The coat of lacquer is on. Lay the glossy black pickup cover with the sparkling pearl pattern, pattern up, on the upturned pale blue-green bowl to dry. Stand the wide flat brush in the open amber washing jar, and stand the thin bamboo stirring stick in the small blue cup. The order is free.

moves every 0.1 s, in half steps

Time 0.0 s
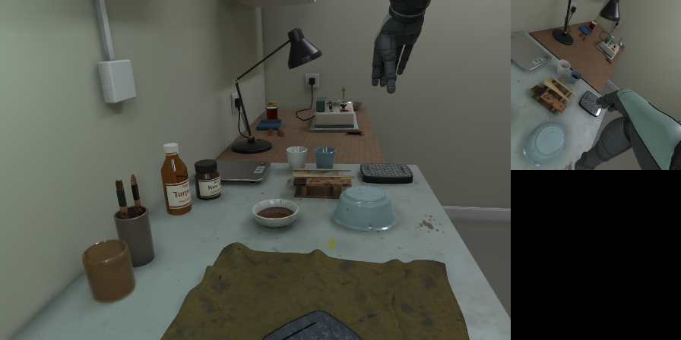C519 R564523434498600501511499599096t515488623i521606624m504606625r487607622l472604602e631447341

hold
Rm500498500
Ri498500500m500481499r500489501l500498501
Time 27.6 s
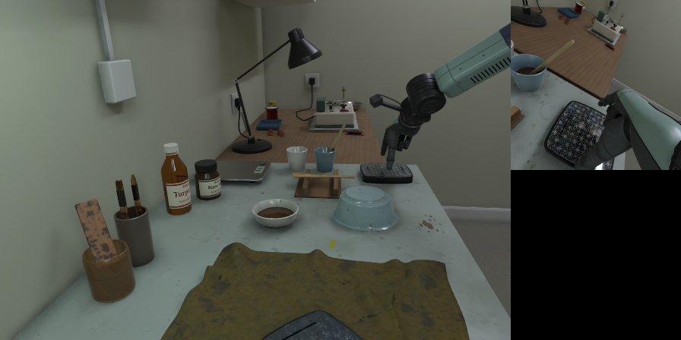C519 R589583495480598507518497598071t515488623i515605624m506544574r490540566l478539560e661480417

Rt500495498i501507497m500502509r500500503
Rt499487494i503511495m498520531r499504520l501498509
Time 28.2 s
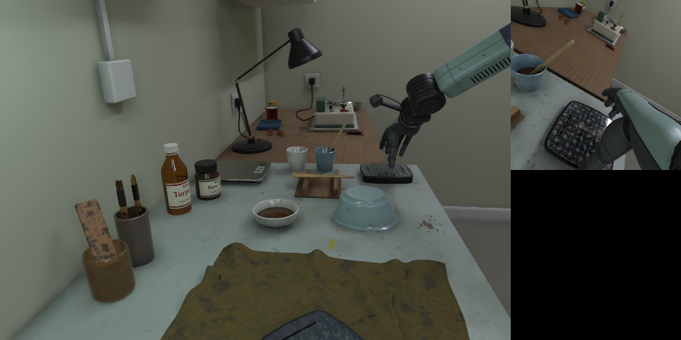C519 R589583495480598507518497598096t516466609i521628610m503617614r485604615l472587606e661480417

Rt499498497i501502496m501513494l498534482
Ri500501498l501508492
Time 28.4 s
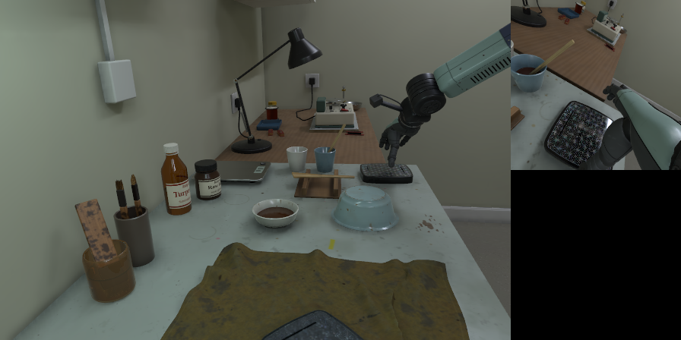C519 R589583495480598507518497598096t517464606i521630607m504626610r488628607l469620589e661480417

R500504500t498505505i500494505m500499503r500498503l502501499
R500516500i500495505m500496504
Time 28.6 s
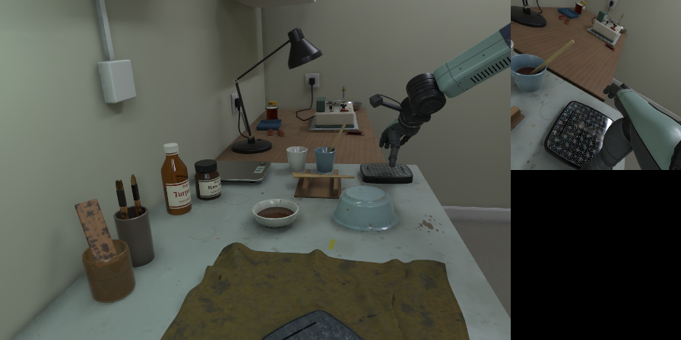C519 R589583495480598507518497598096t515464606i521630607m504630608r488630605l470620589e661480417

R498530500i500495504
R498544502t500502501m500499500r500498501
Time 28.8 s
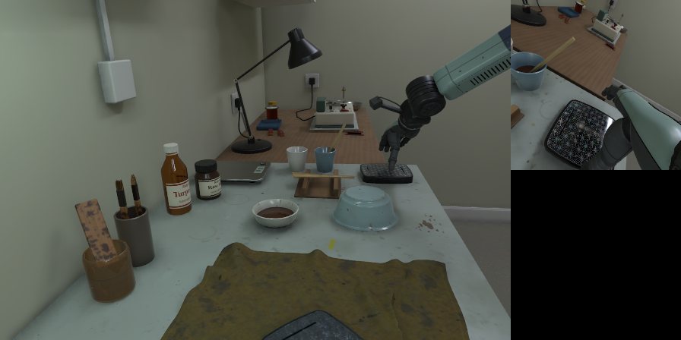C519 R589585495480598507518497598096t515468611i521625611m504626612r488626609l470621588e661481418

R498550502t500500499m500499501
R498546502t500501500i500499501
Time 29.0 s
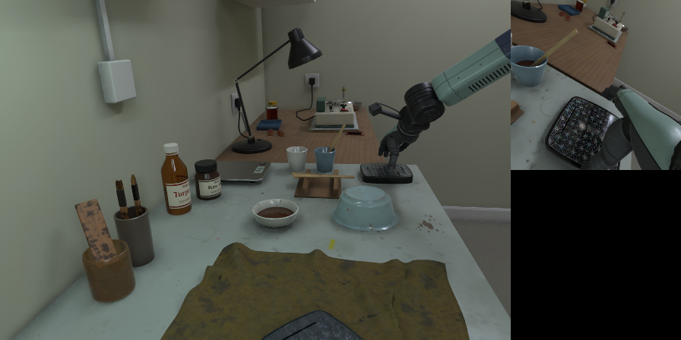C519 R589589495480598507518497598096t515468611i521624612m504625612r488626609l470621588e661484420

R498534500t500503502i500498502m500499501
R500520500m500499500
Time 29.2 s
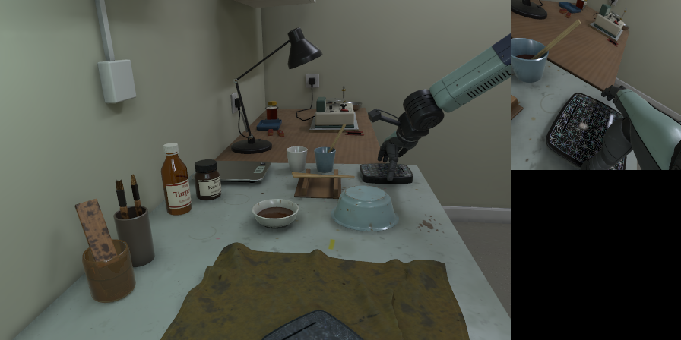C519 R589593495480598507518497598096t515469611i521623613m504625613r488625609l470621588e660486422

Rt500499500i500501499m500501500e505510505
Rm500501500
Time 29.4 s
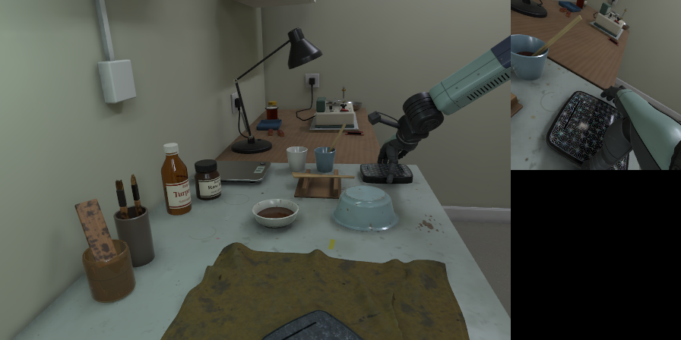C519 R589594495480598507518497598096t515471612i521623613m504624613r488625609l470621588e660486423

hold
hold
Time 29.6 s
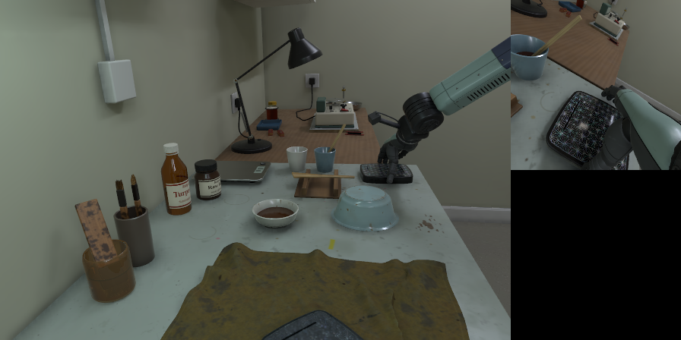C519 R589594495480598507518497598096t515469611i521624612m504626613r488625609l470621588e661487423

Rt500506504i500490507m500490507r500490507l501491508
Rt500512508i500488509m500487509r500488509l501489510
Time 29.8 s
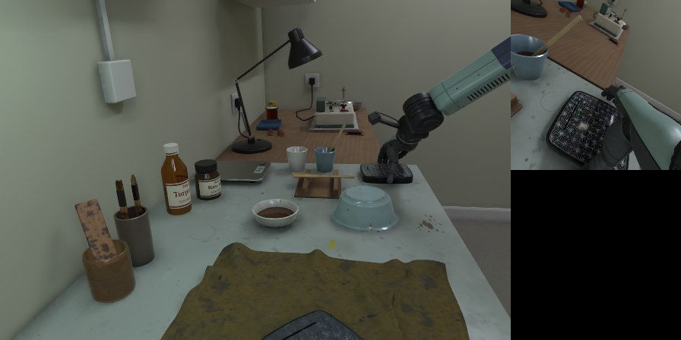C519 R589594495480598507518497598096t515469612i521623613m504624614r488624611l471619590e661487423

Ri500488508m500487508r500488508l501489509
Rt500505504i500488507m500488507r500488507l501490507
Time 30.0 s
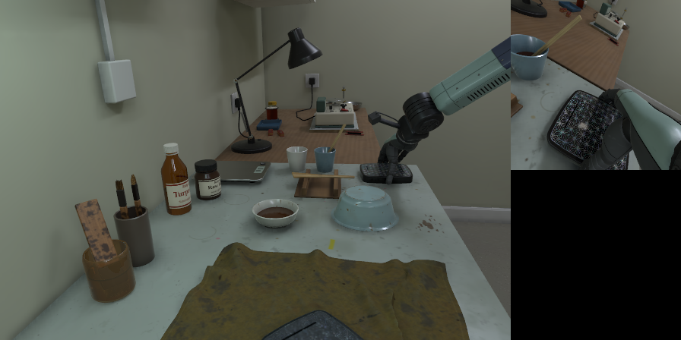C519 R589594495480598507518497598096t515476617i521615619m504614621r488615617l471611597e661487423

Rt500497498i500499500m500501499r500497502l500498502
Rt500500499i500499499m500502497
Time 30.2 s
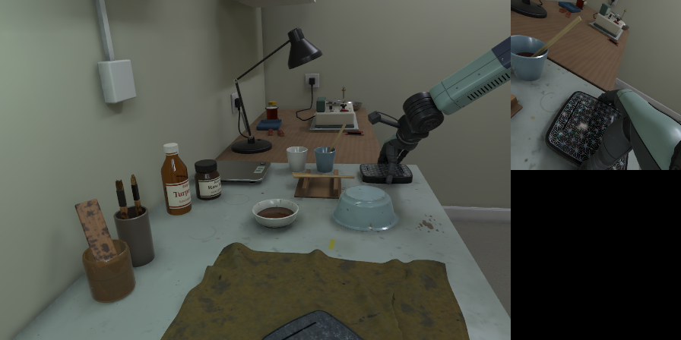C519 R589593495480598507518496598096t515475617i521613621m504611623r488610620l472607600e661487423

Rt500504500r500503498
Rt500511504i500492503m500495502r500497501l500497502
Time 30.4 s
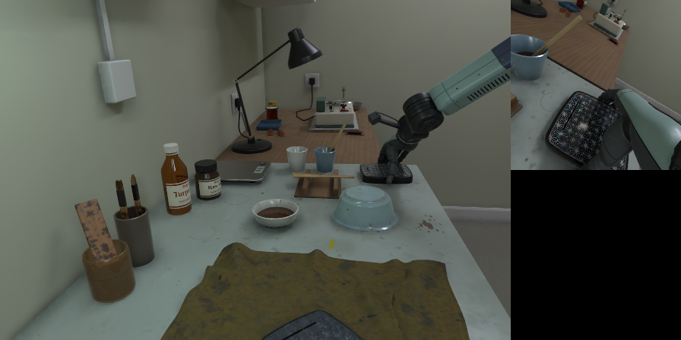C519 R589594495480598507518496598096t515476616i521613619m504614620r488612619l471609599e661487423

Rt500511504r500498501
Ri499491504m500494503r500498501l500496502
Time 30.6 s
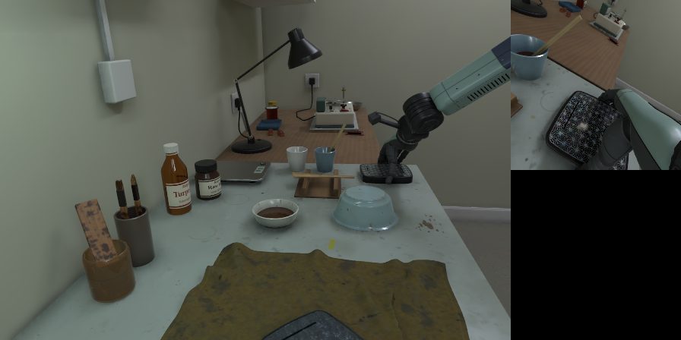C519 R589593495480598507518496598096t516480618i521612620m504612622r488611620l471607600e661487423

Rt499508503i499491504r500497501
Rt497509503i499490504m500495501l500499501
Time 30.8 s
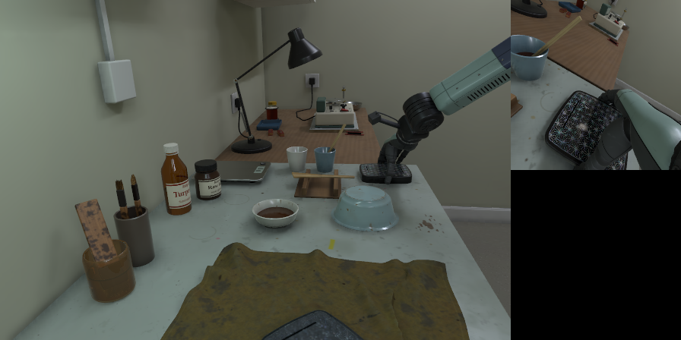C519 R589593495480598507518496598096t517481619i521612620m504611622r488611620l471607601e661487423

Ri500489504l501500500
Rt496509502
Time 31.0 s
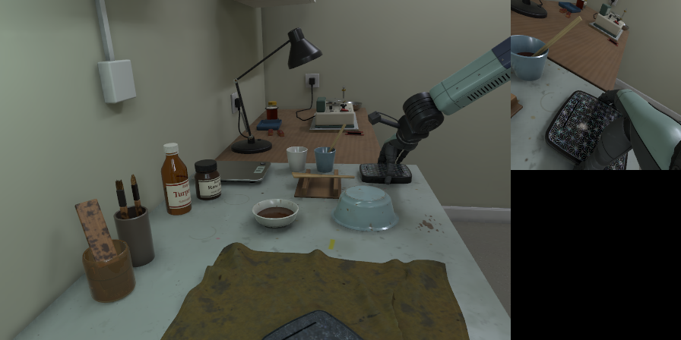C519 R589593495480598508518496598096t517481619i521613620m504612622r488611620l471607600e661487423

Rt496508502l501498501
hold
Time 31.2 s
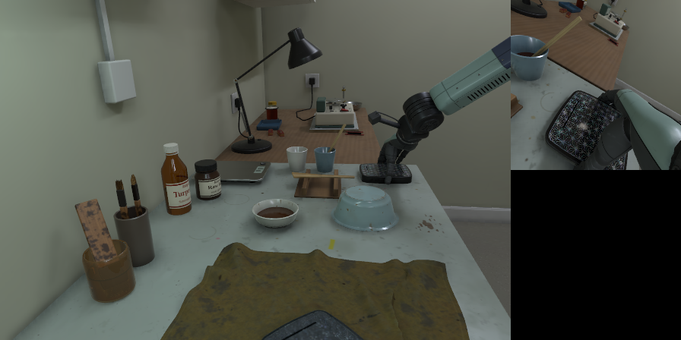C519 R589593495480598507518496598096t517481619i521613620m504612622r488611620l472607600e661487423

hold
R498484500
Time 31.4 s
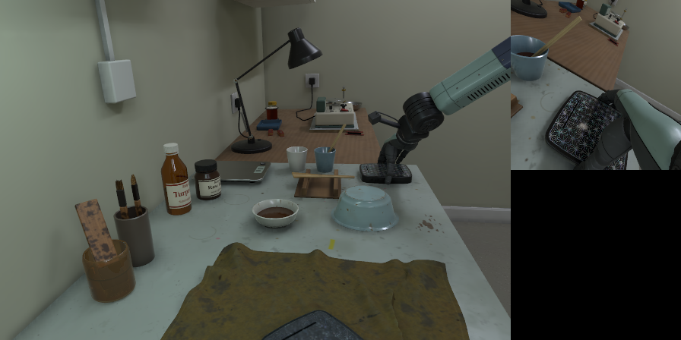C519 R589593495480598507518496598096t516481619i521613620m504612622r488611620l472607600e661487423

R497464495
R489436482
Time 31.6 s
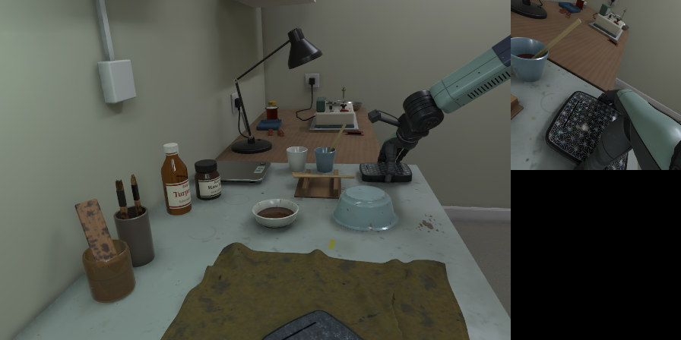C519 R588592495480598507518496598096t516481619i521613621m504612622r487611620l472607600e661485422

R481418462
R466418436e488438445
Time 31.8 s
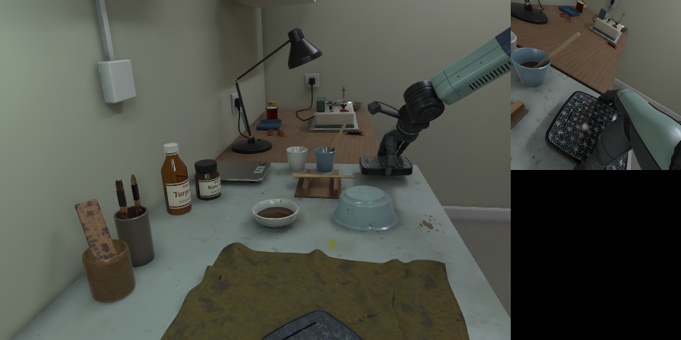C519 R587585492480598507518496598096t516481619i521613621m504612622r487611620l472607600e660480418

R455428416t496507502r501496501l499499501e484440446
R448444402
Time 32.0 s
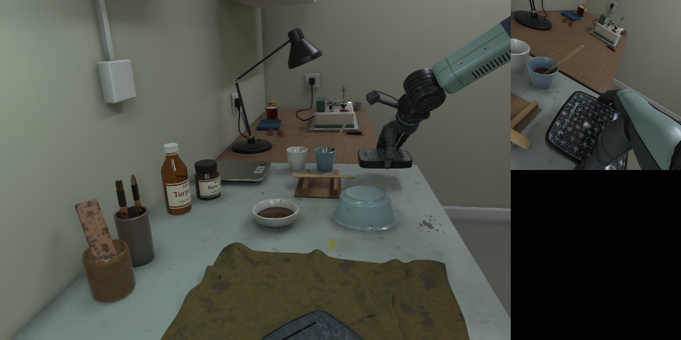C519 R584578486480598507518496598096t516481619i521613621m504612622r488611620l472607600e659475413

R445454396
R443462393l500496502
